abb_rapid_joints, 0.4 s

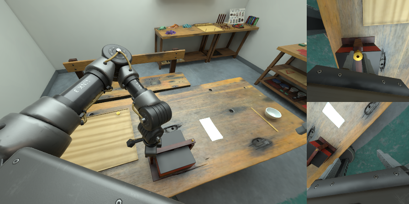R joints -25 132 20 114 -63 29 137, 433 -461 1209, 0 0 -100, 0 -100 0, 110. L joints 92 3 -115 133 -70 -15 141, 311 85 972, 0 0 -100, 97 26 0, 25. Torso joints 854. Base. Head 16 48. Camera 126 21 1548, 64 18 -74, 27 -96 0
T_ROB_R: MoveAbsJ [-25.1,132.1,19.6,113.5,-62.6,29.1,137.5], vmax, fine, tool0;
T_ROB_R: g_MoveTo 110.0;
T_ROB_L: MoveAbsJ [92.1,3.4,-114.7,132.9,-70.0,-14.7,141.5], vmax, fine, tool0;
T_ROB_L: g_MoveTo 25.2;
Set_torso [854.1];
Set_base [0.0,0.0,0.0];
Set_head [15.9,47.9];

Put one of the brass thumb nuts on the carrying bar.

T_ROB_L: MoveAbsJ [90.9,3.7,-115.5,132.6,-70.0,-16.0,140.8], vmax, fine, tool0;
T_ROB_L: g_MoveTo 0.1;
Set_base [0.2,0.2,0.0];
